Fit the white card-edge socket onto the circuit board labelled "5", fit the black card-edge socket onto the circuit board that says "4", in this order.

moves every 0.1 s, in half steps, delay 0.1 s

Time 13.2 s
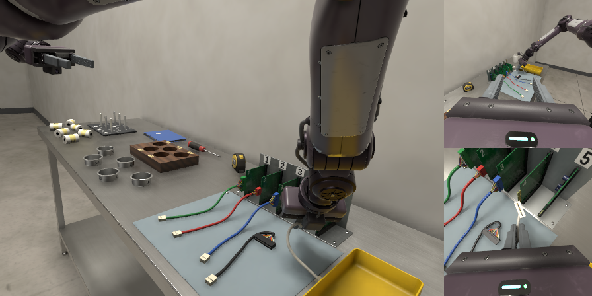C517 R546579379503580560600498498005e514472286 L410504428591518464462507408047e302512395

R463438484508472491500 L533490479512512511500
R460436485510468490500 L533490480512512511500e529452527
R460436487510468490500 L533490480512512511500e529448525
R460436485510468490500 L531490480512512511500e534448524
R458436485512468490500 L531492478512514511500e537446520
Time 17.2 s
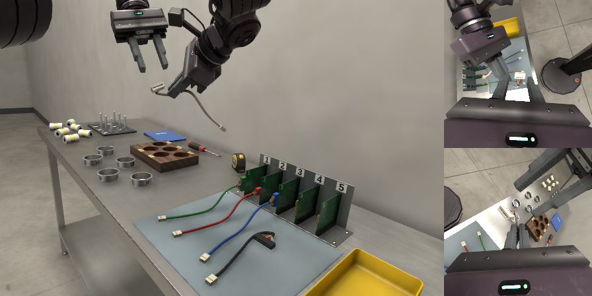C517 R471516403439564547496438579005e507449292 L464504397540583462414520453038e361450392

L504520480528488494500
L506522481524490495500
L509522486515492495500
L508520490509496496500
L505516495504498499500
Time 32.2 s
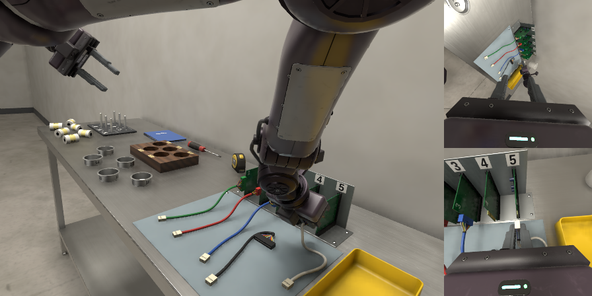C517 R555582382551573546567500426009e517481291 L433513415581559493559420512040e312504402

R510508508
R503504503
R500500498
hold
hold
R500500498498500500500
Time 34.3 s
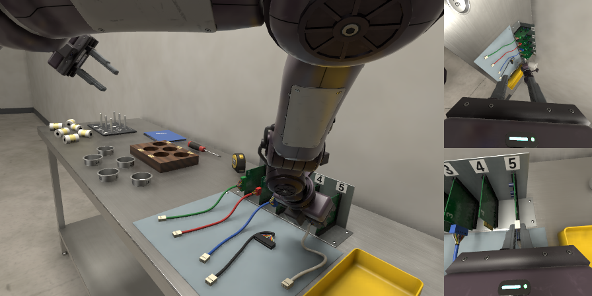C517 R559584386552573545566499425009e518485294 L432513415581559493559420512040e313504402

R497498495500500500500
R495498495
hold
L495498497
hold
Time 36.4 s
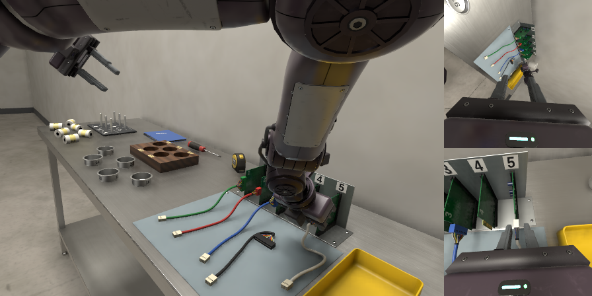C517 R559584385552573545566499425024e518484293 L433513415581559493559420512040e312504402

R488474491
R481460484
R474450478
R462452476
R452458477500498500533
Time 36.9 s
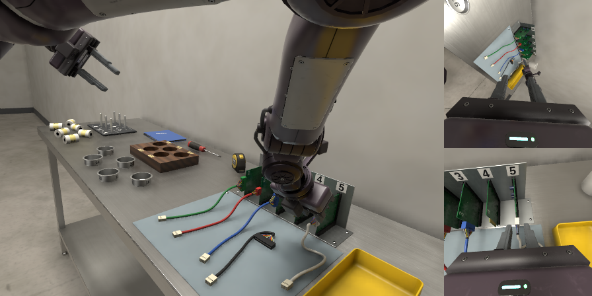C517 R554574381552573545566499425024e515476287 L433513415581559492559420512040e312504402

R439472481
R424488482500498500500
R417504486498496502500
R418516491
R439528497500498502500
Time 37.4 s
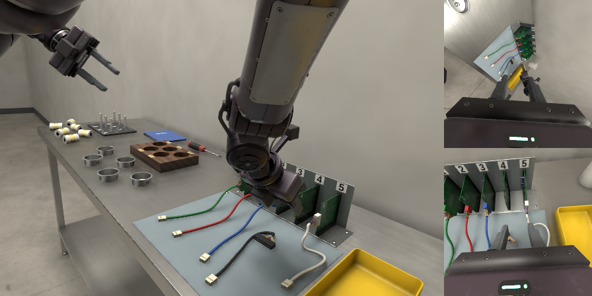C517 R535571377550573546568499427054e514472284 L433513415581559492559420512040e312504402

R463538502
R485542505500498500500
R501540506
R505530505
R502518502
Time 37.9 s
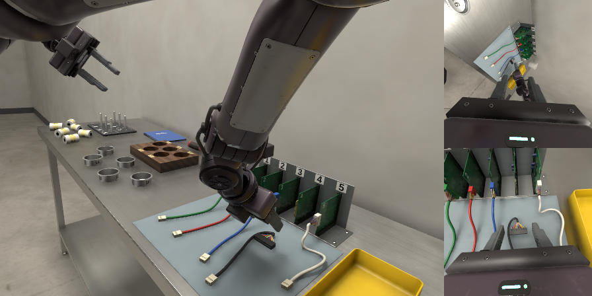C517 R529581378549574546569499428057e517478290 L433513415581559493559420512040e313504402

R500508500
hold
hold
hold
R498500500
R500504500
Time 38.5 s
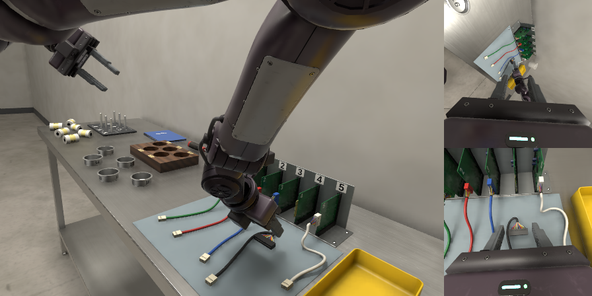C517 R530583379549574546569499428057e517479290 L433513415581559493559420512040e312504402

R502510502
R501516504
R503520505
R503520505502500500500
R502518502
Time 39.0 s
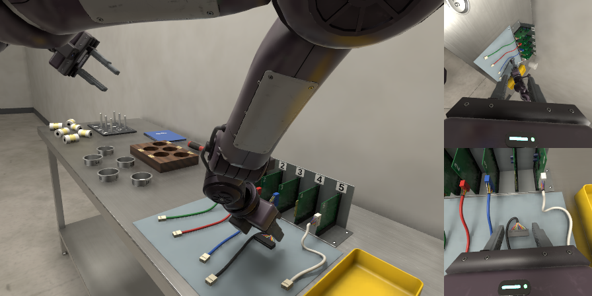C517 R531588380549574546569500428057e518483293 L433513415581559493559420512040e312504402

R498514502
R498510500
R498504498
hold
hold
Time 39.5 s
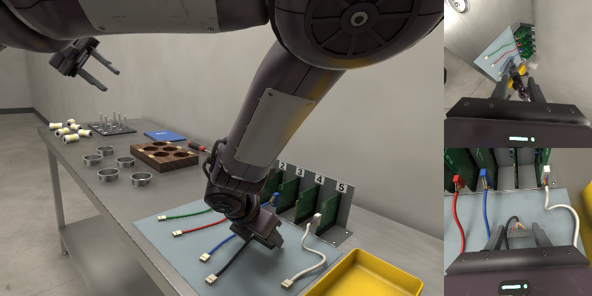C517 R531591381549574547569500428057e518485294 L433513415581559493559420512040e312504402

R498500500500500500460
R498500500500500500460
R498498498500500500460
R498498498500500500460
R498498500500500500490
R498498498500500500490
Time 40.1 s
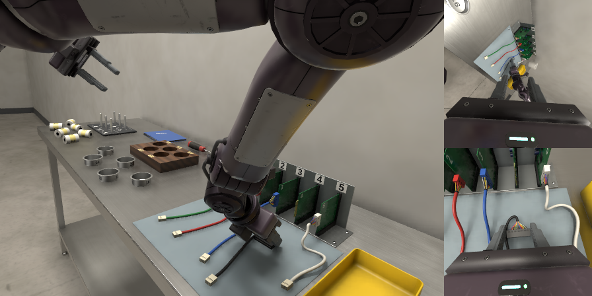C517 R531591381549574547569500428049e518485294 L433513415581559493559420512040e312504402

R498498498500500500490
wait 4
R497490497 L501500496498496498519
R495478497 L506500493497492497500
R493462494 L512502490493488496500
R491446492 L521504486489482494500
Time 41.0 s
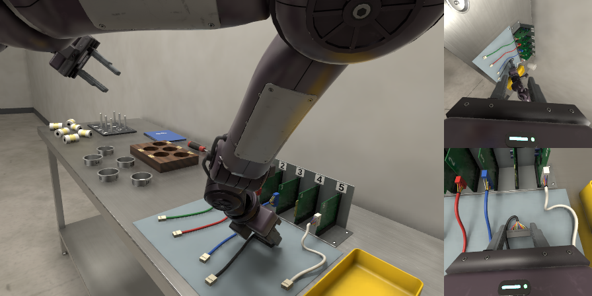C517 R531588380549574547569500428049e518482292 L434513414582557495557420516054e313506401

R488430491502500502500 L528506484488476491500
R484420490501502506500e484466462 L530506482486472491500
R479414493503504513500 L530508482484470490500
R474410496504506519500 L532508482484470488500
R467406499505508526500 L532508482484470488500
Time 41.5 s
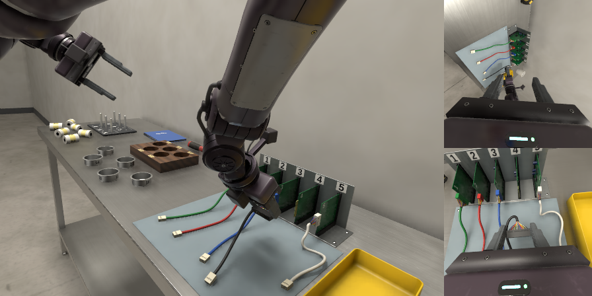C517 R527570379545576547568505427049e514473283 L442515411586551506546419538059e316512401

R463406502508510530500 L532508482484470490500
R458416514507512532500 L532508484484470490500
R451428526507512534500 L530508482484472490500
R444446543507510534500 L530510484484472490500
R439458556507510534500 L530510484484470490500
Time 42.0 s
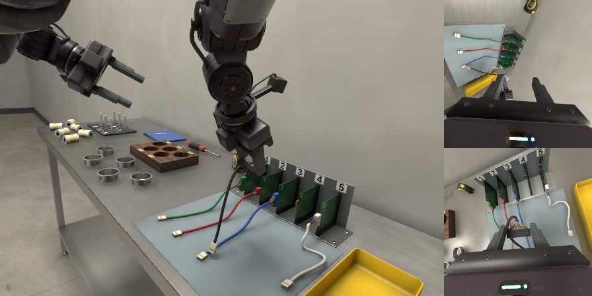C517 R517547381527583549556528422049e509469276 L452518406586545523524424561059e325520399

R435464564509510535500 L530508482484470490500
R435468564509512535500 L530508482486472491500
R433468563509510535500 L530508482486472489500
R433468563509510533500 L530510484484472490500
R441472557508510528500 L529512490487476493500
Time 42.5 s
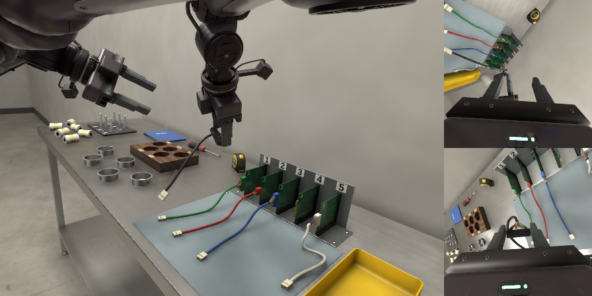C517 R500537399504584554534549420049e517480290 L461521402581542540498434575059e337526396

R451476549507508524500 L533516499491482494500
R464480533504504517500 L537518510495488495500
R478486518502502511500 L537518516497494497500
R488494508 L533516517
R496498501502502502500 L527514516
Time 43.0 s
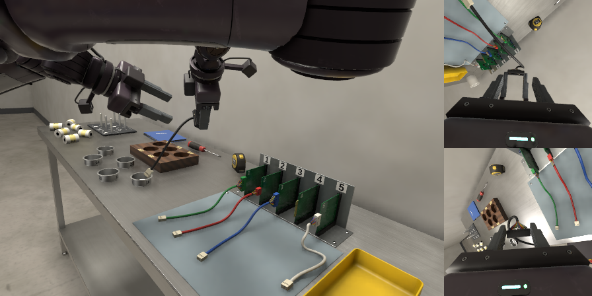C517 R488531411491581558518559421049e520488303 L473527404576543549482441579059e348525396

L520510512
L510506508
R497498497
L498498498
hold
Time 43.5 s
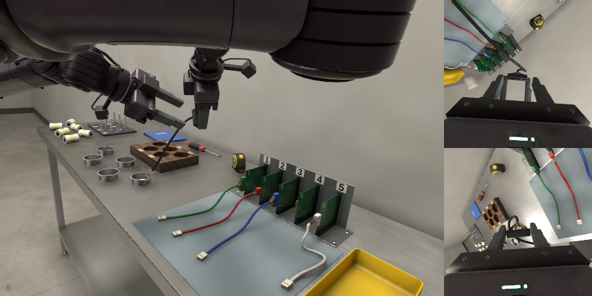C517 R488531411491581559517559421049e519488302 L477529407576543549483441579059e349523396

hold
hold
hold
hold
hold
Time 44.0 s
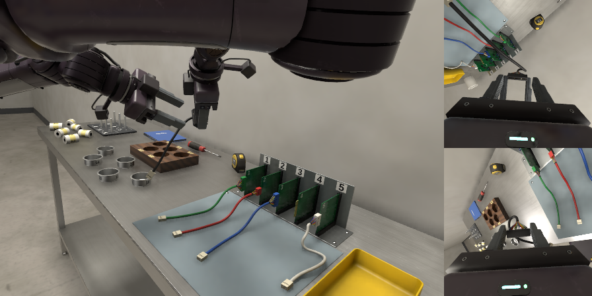C517 R488531411491581559517559421049e519488302 L477529407576543549483441579059e349523396

hold
hold
hold
hold
hold
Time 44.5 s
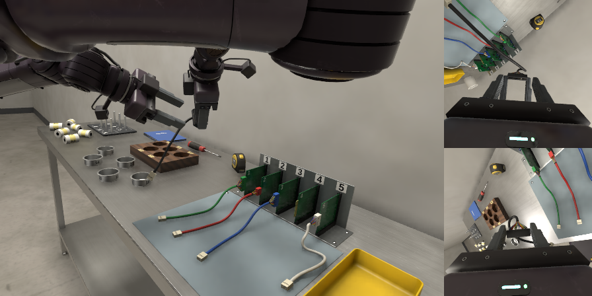C517 R488531411491581559517559421049e519488302 L477529407576543549483441579059e349523396

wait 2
L500500500
L504502501502498500500
L511504504
L514506509502498498500
L516508510
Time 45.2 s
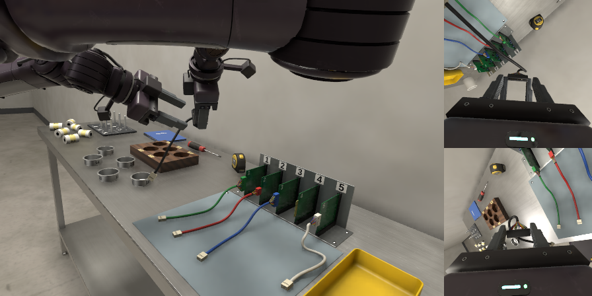C517 R488531411491581559517559421049e519488302 L480530408576542550482440578059e351522397

L514508509
L511506506
L505502503500498500500
L500500500
hold
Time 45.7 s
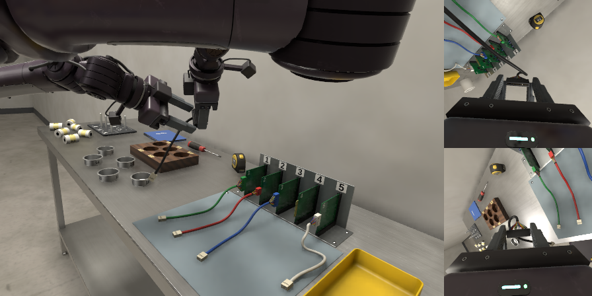C517 R488531411491581558517559421049e519488302 L483532410575542551481440578059e354521397

hold
L496498499500500500460
L496498499500500500460
L498498498500500500460
hold
L497498497500500500460
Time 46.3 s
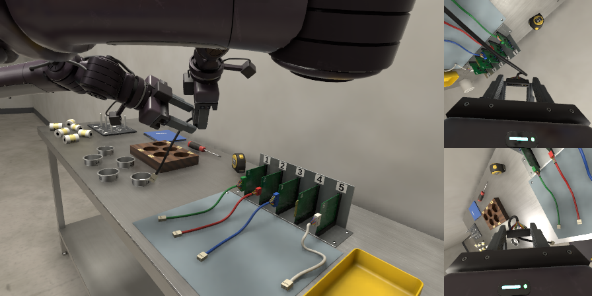C517 R488531411491581559517559421049e519488302 L483532410575542551481440578050e354521396

L497498497500500500490
L496498499500500498490
L496498499500500498490
hold
L497498497500500500500
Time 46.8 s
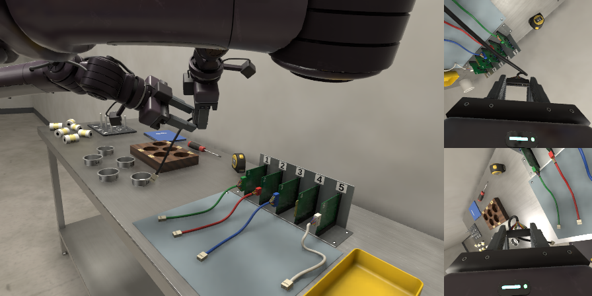C517 R488531411491581558517559421049e519488302 L483532410575542551481440578049e354521397

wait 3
R498496498500500498514
hold
R496498499500500500500 L496498499
hold
R498498498
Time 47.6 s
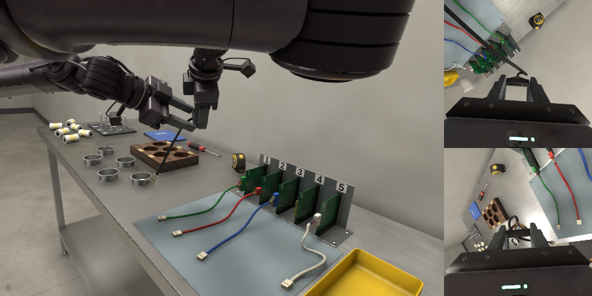C517 R488531411491581558517559421060e519488303 L483532410575542551481440578049e354521397

hold
hold
hold
R497496495
R498490491
R499480485
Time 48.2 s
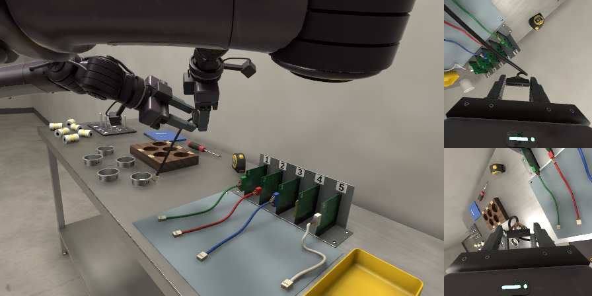C517 R488531411491581558517559421063e519488302 L483532410575542551481440578049e354521397

R498470479500498500500 L497498497502502500500e499492504
R498466473502494498500 L495498497502506500500e495490505
R498468471505490497500 L490500498502512500500
R496476472509482496460e488474450 L489500496502518498500
R492486478511474496460e485474448 L485500495502524498500
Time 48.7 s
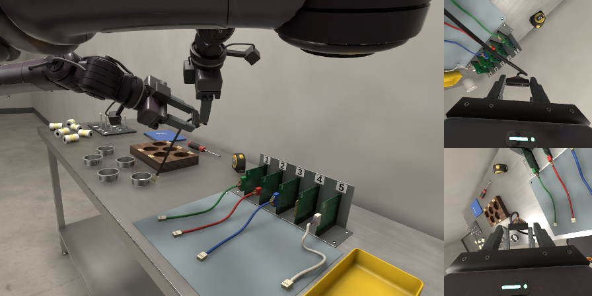C517 R488523405489579560523561424063e517481292 L482532410578541546486439578049e350519398

R490494481513472495460e482476451 L483502494504530499500
R489498483515470495500e481482453 L483502494506532499500
R489500485515468495460e483482457 L483502494504532499500
R489502483516468493472 L481502494504532499500
R489502485516468493500 L481502494504532499500
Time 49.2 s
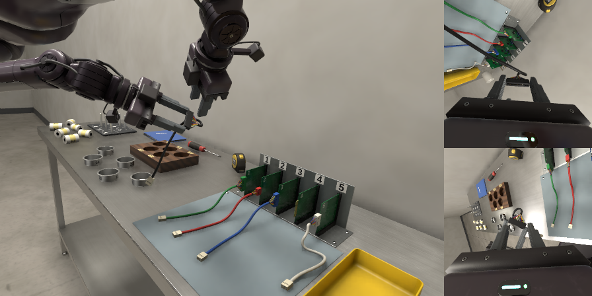C517 R486523400475572565546568443025e512475279 L478533409589539524508436576049e339518401

R490500488515468495500 L481502494504532499500
R490502488513468495500 L483502492506532499500
R490502490513468495500 L483502492506532499500
R490502490515468495500 L483502492504532499500
R490504490516468493500 L483502494504532499500e496478507
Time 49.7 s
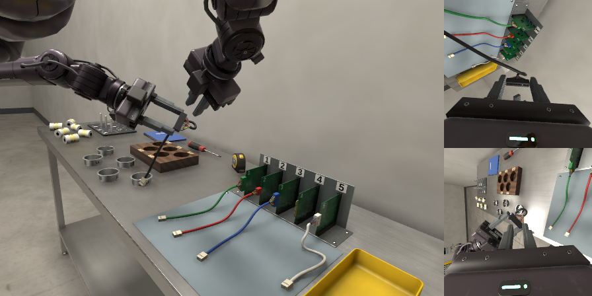C517 R484524397460565564562571467018e510473275 L474534407592538500528432568049e335515402

R490504490516468493500 L481502492504532499500e502474509
R488504491515468495500 L481502492504532501500
R487504495513470495500 L483502492504532499500
R486504497514470493500 L483502492506532499500
R486504497516468493500 L483502492506532499500
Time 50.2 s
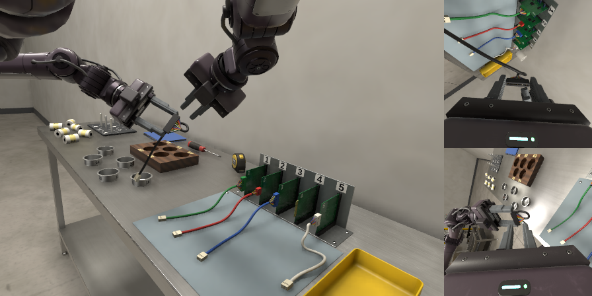C517 R482525396444559558572570499018e511473277 L470535406588538473547429553049e335509404

R486506497515468495500 L484502490504532499500
R484506497513468495500 L484502490504532499500
R484504497514468493500 L482502490506532499500
R482504496516468493500 L482502490506532501500
R480506498515468495500 L482502490504532501500
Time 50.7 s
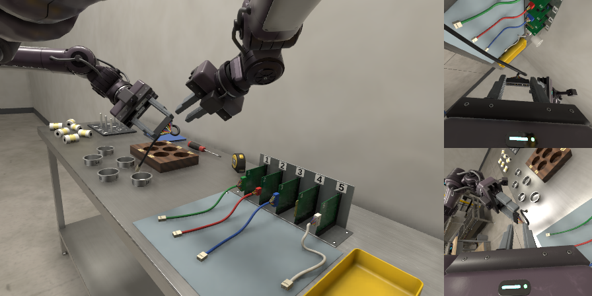C517 R479527395431555547571563531018e514475284 L466537404577539449559427533049e342501405

R480506498513468495500 L484502490504532499500
R480504498514468493500 L484502490506532499500
R478504499514470493500 L484500490506530499500
R476506499513472495500 L485500493504526499500
R476508499511474494500 L487500493502520500500
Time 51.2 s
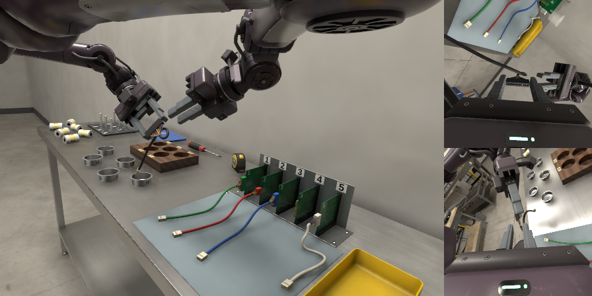C517 R473529396421553530559552562018e518484296 L462538402556542429566425508049e357488404

R476510499509480496500 L489500494502514500500
R477510501507488497500
R482508500502494498500 L495498497
R488502499500498498500
hold
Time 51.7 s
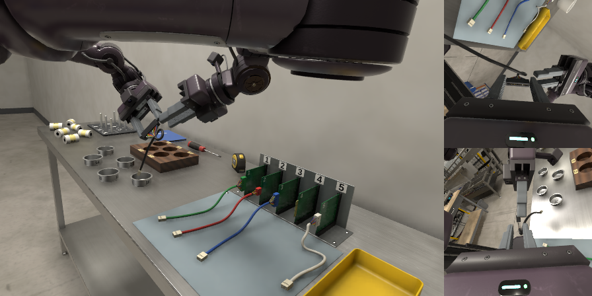C517 R468532396419554523551546573018e519489302 L460538402550543425566425501049e360486402

R497500497
hold
hold
R497498497
hold
hold
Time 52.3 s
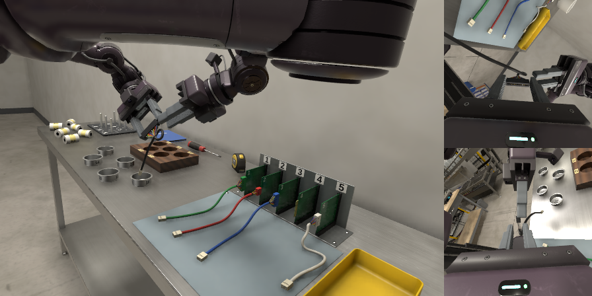C517 R468532396419554523551546573018e519489302 L460538402550543425567425502049e360487402

R495498495
hold
R497498497
hold
hold
R494500499500498500500
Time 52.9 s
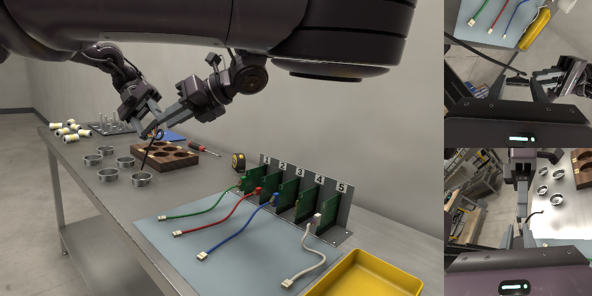C517 R468532396419554523551546573018e519489302 L460538402550543425567425502049e360487402

R492502500
R487504503498496498500
R483508502497496495500
R481510502
R481510502500500500500
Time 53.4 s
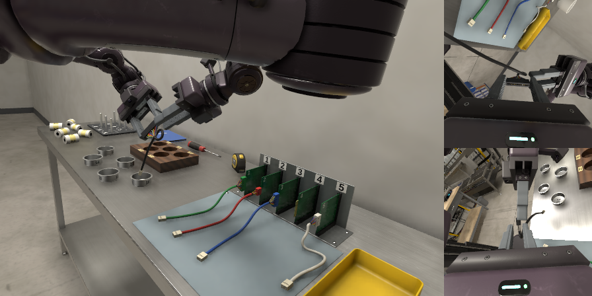C517 R465534398420556520550546573018e520492306 L460538402550543425567425502049e360487402

R481510502503502505500
R479512502507504508500
R479510502510508512500
R479510504513510517500
R483508502514512519500
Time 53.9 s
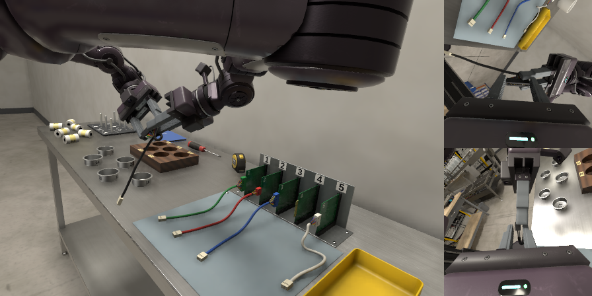C517 R460538399416547528550546574018e519489301 L460538401550543425567425501049e361486402

R485506501514514521500
R490504500511512517500
R492502498508508512500
hold
hold
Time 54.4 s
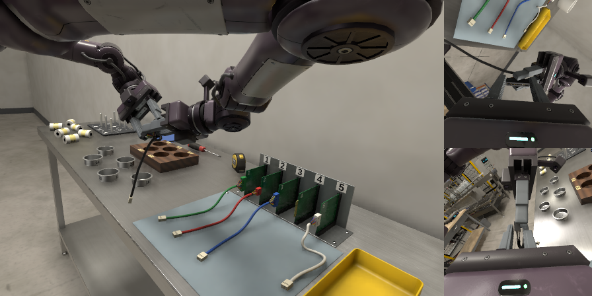C517 R458539400414532538550546573018e519485297 L460538401550543425567426501049e361486402

L497496497500500498500
hold
hold
L498498498500500500500
hold
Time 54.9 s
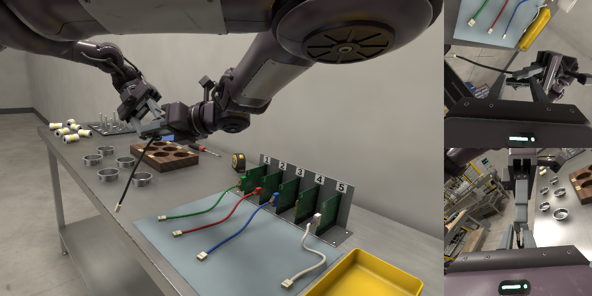C517 R458539400413532538550546573018e519485297 L460538401550543425567425501049e361486402

hold
hold
hold
hold
L497498497
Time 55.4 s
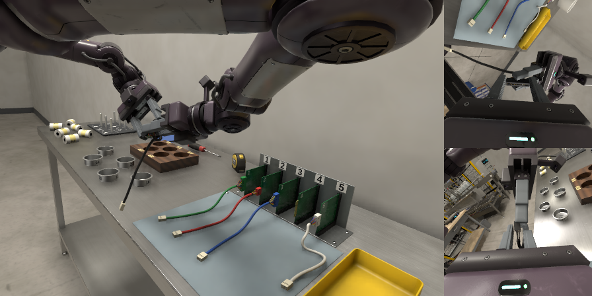C517 R458539400414532538550546573018e519485297 L460538401550544425567425501049e361486402

hold
hold
hold
hold
hold
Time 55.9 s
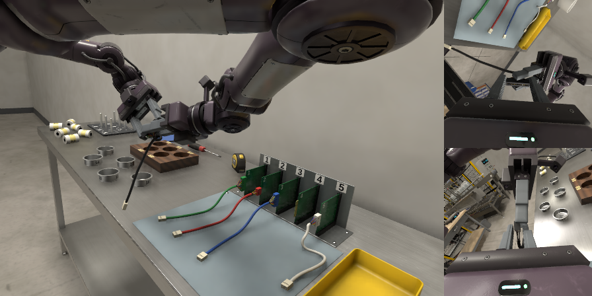C517 R458539400413532538550546573018e519485297 L460538401550543425567425501049e361486402

hold
hold
hold
hold
hold
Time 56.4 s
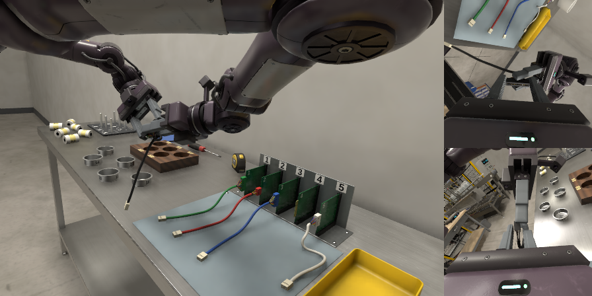C517 R458539400413532538550546573018e519485297 L460538401550543425567425501049e361486402

hold
hold
hold
hold
hold
hold
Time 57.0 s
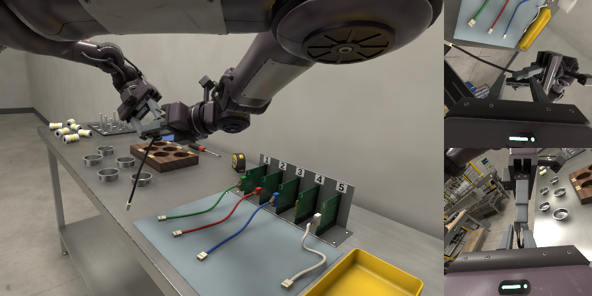C517 R458539400413532538550546573018e519485297 L460538401550543425567425501049e361486402

hold
hold
R498500498500500500482
hold
R497498497
hold
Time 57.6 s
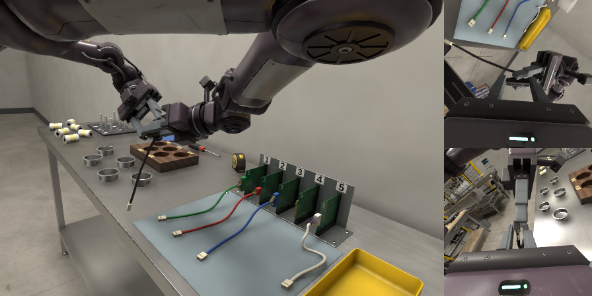C517 R459539400413532538550546573012e519485297 L460538401550543425567425501049e361486402

hold
hold
hold
hold
hold
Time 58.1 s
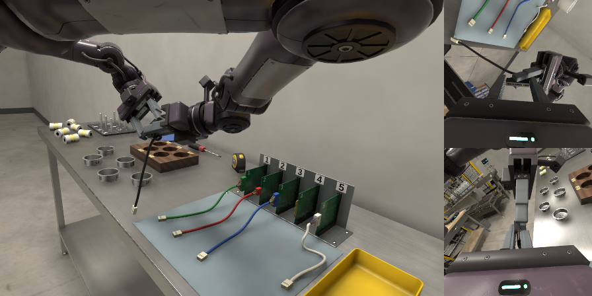C517 R458539400414532538550546573009e519484297 L460538402550543425567426501049e361486402

hold
hold
hold
hold
hold
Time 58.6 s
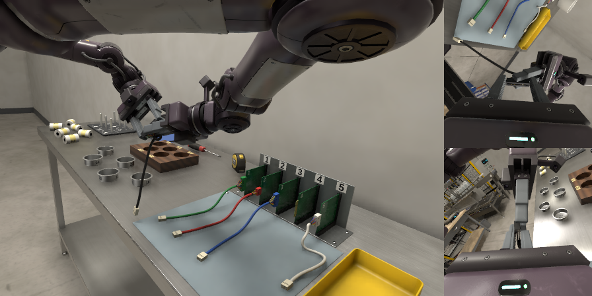C517 R458539400414532538550546573009e519484297 L460538402550543425567426501049e361486402

hold
hold
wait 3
L497498497500500498514
hold
hold
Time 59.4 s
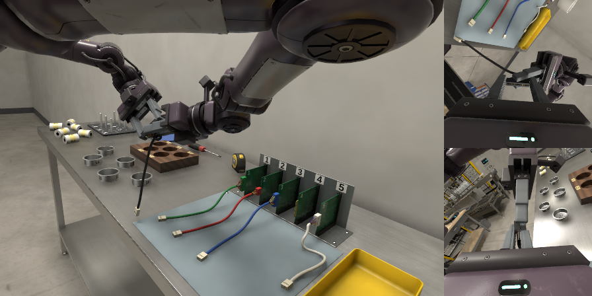C517 R458539400414533538550546573009e519484297 L460538402550543425567425501049e361486402

hold
hold
hold
hold
hold
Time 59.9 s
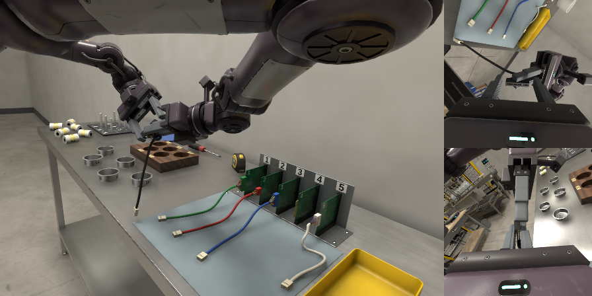C517 R458539400413532538550546573009e519485297 L460538402550543425566425501063e360486402

hold
L493494503
L488490510
L477486522
R501498496500502498500 L467480532
